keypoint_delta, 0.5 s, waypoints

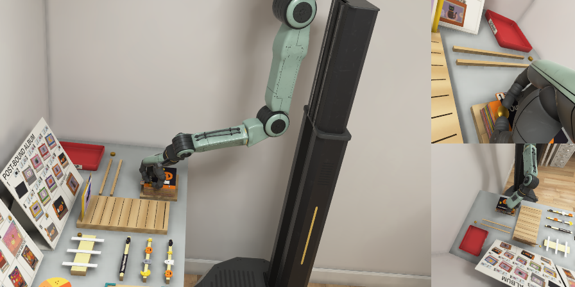R -123 1022 1583, -3 100 1, -72 -3 70, 7, tips 23 37 128, 24 73 130, 8 54 76, -14 52 67. Base. Camera 1071, 6 46 89, 99 -12 0

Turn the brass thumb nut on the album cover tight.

R499501496487500501525500503t501504498i500494497m500500500r500500500
